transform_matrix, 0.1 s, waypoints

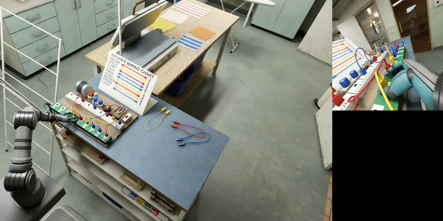R 534 202 965, 92 -2 -40, -5 -100 -5, 34, tips 12 18 104, 18 61 106, 4 67 105. Base. Camera -71 -706 2156, 62 29 -73, 53 -84 12
matrix: 0.393 -0.046 0.918 0.534 -0.065 -0.998 -0.022 0.202 0.917 -0.051 -0.395 0.965; gripper: 0.034; thumb: 0.012 0.018 0.104; index: 0.018 0.061 0.106; middle: 0.004 0.067 0.105
base: 0.000 0.000 0.000

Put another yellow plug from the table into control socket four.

matrix: 0.389 -0.045 0.920 0.524 -0.061 -0.998 -0.023 0.202 0.919 -0.047 -0.391 0.973; gripper: 0.033; middle: 0.004 0.065 0.105
